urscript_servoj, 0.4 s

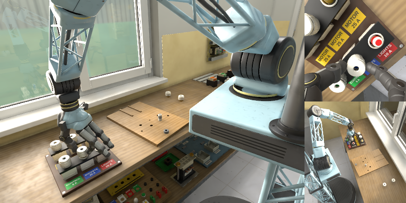R joints -76 56 -50 109 60 47 144, 553 392 95, 0 0 -100, -89 -46 0, 37, tips 0 -29 176, 30 112 168, 0 31 179, -30 125 157. Torso joints 552. Camera -50 644 544, 60 -69 -41, -77 -64 -5
servoj([-1.3190, 0.9709, -0.8747, 1.8991, 1.0516, 0.8148, 2.5127])
rq_move(193)
set_thumb([0.000, -0.029, 0.176])
set_index([0.030, 0.112, 0.168])
set_middle([0.000, 0.031, 0.179])
set_ring([-0.030, 0.125, 0.157])
set_torso([0.552])

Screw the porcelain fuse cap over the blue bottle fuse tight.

servoj([-1.3269, 0.9621, -0.8859, 1.8967, 1.0307, 0.8293, 2.5238])
rq_move(174)
set_thumb([0.000, -0.037, 0.176])
set_index([0.030, 0.121, 0.161])
set_middle([0.000, 0.035, 0.178])
